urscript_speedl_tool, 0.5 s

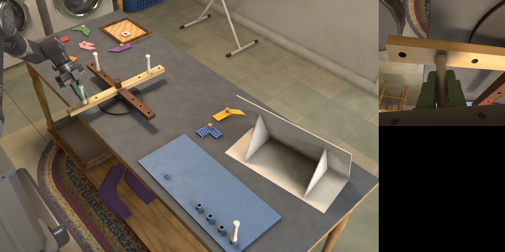R -428 1014 1235, 41 87 -29, 57 0 82, 13. Camera 1128, 0 69 72, 100 0 0

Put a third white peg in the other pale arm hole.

speedl(in_tool([0.000, 0.001, 0.000, 0.00, -0.01, 0.00]), a=5)
rq_move(167)
